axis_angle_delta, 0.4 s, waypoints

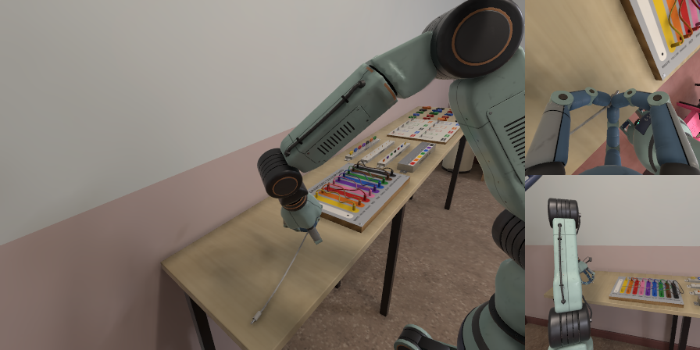R 383 115 61, 6 -50 -86, -89 -43 18, 4, tips 0 -12 132, 6 3 131, -10 7 133. Base. Camera 53 584 495, 66 -62 -42, -72 -69 -9

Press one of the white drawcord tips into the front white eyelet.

position: 1.9 -1.1 2.8; rotation: 0.16 -0.33 -0.93 43.3; gripper: 0.0; thumb: 0.0 0.7 -0.6; index: -0.2 -0.1 -0.1; middle: 0.7 -0.9 -0.8
base: 0.0 0.0 0.0
